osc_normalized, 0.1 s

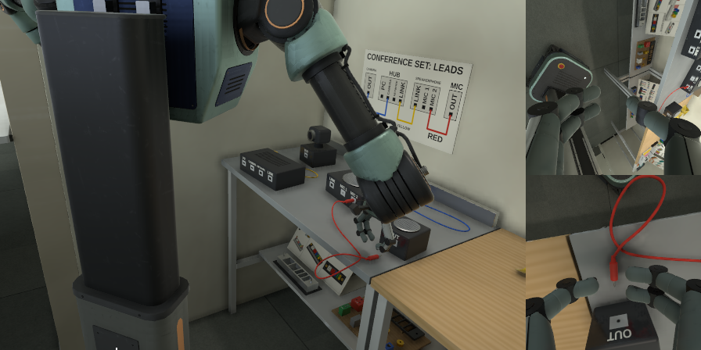R 330 -411 48, 0 0 -100, 72 69 0, 27, tips 0 -24 130, 12 20 131, -12 20 131. L 374 346 178, 13 -57 -81, 59 -62 52, 30, tips 0 24 146, 12 -23 147, -12 -23 147. Base. Camera -600 -439 608, 87 32 -39, 36 -93 3

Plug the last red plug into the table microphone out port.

[0.005, 0.000, 0.002, 0.000, 0.000, -0.007, 0.63, 0.000, 0.000, 0.000, 0.000, -0.007, -0.004, 0.000, -0.007, -0.004, 0.000, 0.000, 0.000, 0.000, 0.000, 0.000, 0.52, 0.000, 0.000, 0.000, 0.000, 0.000, 0.000, 0.000, 0.000, 0.000, 0.000, 0.000, 0.000]
